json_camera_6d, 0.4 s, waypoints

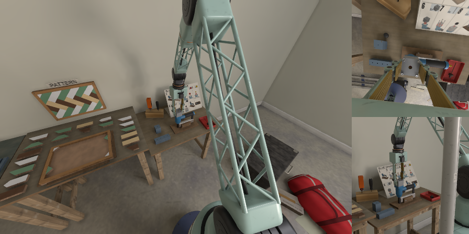R 19 -46 1043, 0 75 66, 90 -29 33, 55. Base. Head -18 41. Camera 867, 0 -75 -66
{"arm": {"position": [0.019, -0.046, 1.043], "rotation": [-0.440, -0.592, 0.676, 0.898, -0.288, 0.332], "gripper": 0.055}, "base": [0.000, 0.000, 0.000], "head": [-0.310, 0.719]}

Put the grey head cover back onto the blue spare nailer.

{"arm": {"position": [0.019, -0.046, 1.044], "rotation": [-0.444, -0.590, 0.675, 0.896, -0.289, 0.336], "gripper": 0.072}, "base": [0.000, 0.001, 0.000], "head": [-0.325, 0.716]}
